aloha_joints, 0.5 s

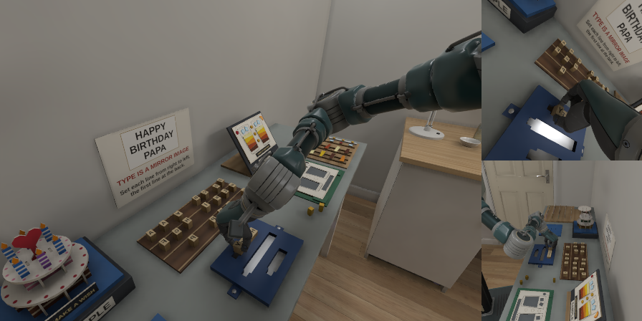R joints 54 41 -86 116 28 -90 92, 452 -99 841, -16 -4 -99, 95 -30 -14, 9, tips 16 30 124, 16 62 125, 6 45 63, -10 42 56, -22 42 51. Torso joints 750. Base. Camera 344 265 1284, 24 -84 -49, -96 -28 1
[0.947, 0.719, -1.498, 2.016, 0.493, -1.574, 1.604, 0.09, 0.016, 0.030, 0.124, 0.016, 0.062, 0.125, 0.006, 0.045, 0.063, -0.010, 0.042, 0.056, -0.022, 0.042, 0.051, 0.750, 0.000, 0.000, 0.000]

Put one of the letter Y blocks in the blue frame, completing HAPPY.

[0.941, 0.719, -1.497, 1.998, 0.487, -1.554, 1.597, 0.00, 0.017, 0.042, 0.121, 0.017, 0.052, 0.122, 0.006, 0.045, 0.063, -0.010, 0.042, 0.056, -0.022, 0.042, 0.051, 0.750, 0.000, 0.000, 0.000]
